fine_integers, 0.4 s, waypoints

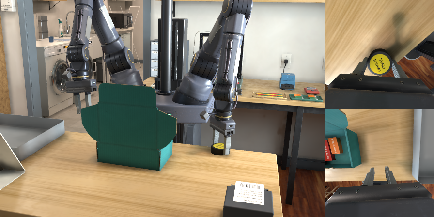R 387 -227 142, 14 14 -98, -1 -99 -14, 30. L 314 313 19, 0 0 -100, -79 -61 0, 68. Base. Camera 1635 426 549, -93 -25 -28, -26 97 1
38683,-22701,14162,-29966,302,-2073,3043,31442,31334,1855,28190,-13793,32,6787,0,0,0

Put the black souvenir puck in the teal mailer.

38683,-22706,14157,-29977,302,-2060,3043,31437,31333,4707,28199,-13782,38,5719,9,0,-1
